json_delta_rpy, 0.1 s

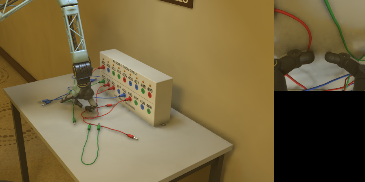R 593 -27 10, 9 31 -95, -63 75 19, 19, tips 0 -22 157, 30 125 156, 0 21 160, -30 123 159. Base. Camera 136 -1589 888, 40 81 -43, 90 -43 3

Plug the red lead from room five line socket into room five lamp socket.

{"arm": {"position": {"x": -13.0, "y": -1.2, "z": 0.0}, "thumb": {"thumb_x": 0.0, "thumb_y": -0.9, "thumb_z": 0.5}}}
